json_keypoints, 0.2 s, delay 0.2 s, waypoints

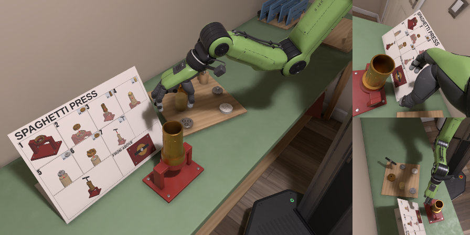R 535 -239 240, -1 -2 -100, 96 -26 0, 71, tips 15 4 125, 23 90 126, 6 90 125, -10 40 66. Base. Camera 756 366 796, -25 -68 -68, -94 35 -1
{"arm": {"points": [536.2, -236.9, 360.2, 491.6, -226.9, 240.3, 579.1, -250.7, 240.1], "thumb": [15.0, 4.5, 124.9], "index": [23.3, 90.0, 125.6], "middle": [6.1, 90.3, 125.1], "ring": [-9.9, 40.0, 66.2]}, "base": [0.0, 0.0, 0.000]}

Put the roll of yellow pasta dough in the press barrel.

{"arm": {"points": [491.4, -325.6, 320.2, 453.8, -305.5, 199.7, 527.9, -352.4, 200.7], "thumb": [15.1, 5.4, 124.4], "index": [23.3, 88.3, 125.6], "middle": [6.1, 88.6, 125.1], "ring": [-9.9, 41.0, 66.2]}}
